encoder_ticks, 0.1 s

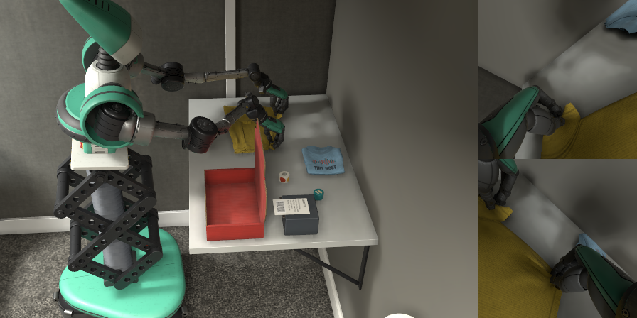R joints 74 -1 -83 52 33 -65 67, 630 69 16, 0 -1 -100, 100 -5 0, 0, tips 15 40 125, 20 53 126, 3 48 126, -13 47 122, -27 49 109. L joints 55 21 -26 53 30 -57 3, 702 272 16, 1 0 -100, -100 6 0, 0, tips 16 -38 125, 22 -52 126, 8 -51 126, -13 -47 122, -27 -49 109. Torso joints 242. Base. Camera 142 -1758 1381, 15 78 -61, 98 -19 0
2890,2032,1108,2645,2421,1314,2807,0,15,40,125,20,53,126,3,48,126,-13,47,122,-27,49,109,2674,2284,1757,2647,2394,1403,2083,0,16,-38,125,22,-52,126,8,-51,126,-13,-47,122,-27,-49,109,242,0,0,2048

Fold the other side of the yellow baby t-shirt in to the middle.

2887,2028,1107,2635,2421,1319,2805,0,20,81,101,19,29,114,5,35,118,-13,47,122,-28,50,109,2676,2280,1756,2636,2394,1407,2079,0,20,-80,101,18,-26,113,5,-40,119,-13,-47,122,-27,-50,109,241,0,0,2048
